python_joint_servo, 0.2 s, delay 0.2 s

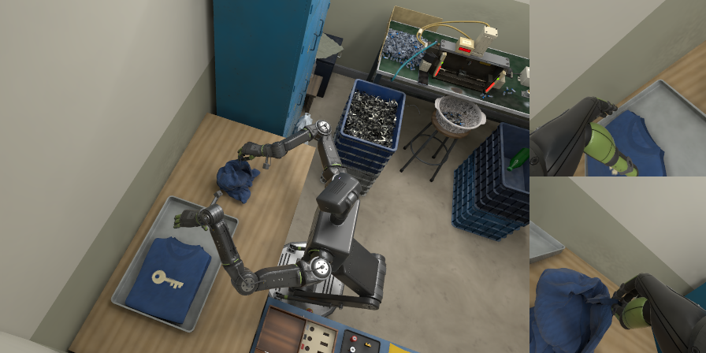R joints 104 64 -89 121 -128 69 -116, 532 -245 975, 35 0 -94, 94 0 35, 0, tips 17 48 121, 24 60 126, 4 53 124, -12 50 122, -28 52 109. L joints 101 33 -59 74 64 -98 33, 598 219 1081, 0 0 -100, -100 0 0, 96, tips 15 12 123, 21 -106 124, 4 -106 125, -13 -107 122, -28 -104 102. Torso joints 279. Base. Camera 237 773 2490, 9 -53 -84, -95 -30 9
right.servo_j([1.818, 1.109, -1.558, 2.107, -2.236, 1.198, -2.017])
right.gripper.move(0.000)
right.move_thumb(0.017, 0.048, 0.121)
right.move_index(0.024, 0.060, 0.126)
right.move_middle(0.004, 0.053, 0.124)
right.move_ring(-0.012, 0.050, 0.122)
right.move_little(-0.028, 0.052, 0.109)
left.servo_j([1.757, 0.575, -1.025, 1.289, 1.122, -1.717, 0.575])
left.gripper.move(0.096)
left.move_thumb(0.015, 0.012, 0.123)
left.move_index(0.021, -0.106, 0.124)
left.move_middle(0.004, -0.106, 0.125)
left.move_ring(-0.013, -0.107, 0.122)
left.move_little(-0.028, -0.104, 0.102)
torso.move(0.279)
base.move(0.000, 0.000, 0.000)

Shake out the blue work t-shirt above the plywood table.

right.servo_j([1.916, 1.143, -1.456, 2.070, -2.102, 1.176, -2.170])
right.move_thumb(0.019, 0.069, 0.109)
right.move_index(0.020, 0.038, 0.117)
right.move_middle(0.005, 0.047, 0.121)
right.move_little(-0.028, 0.053, 0.109)
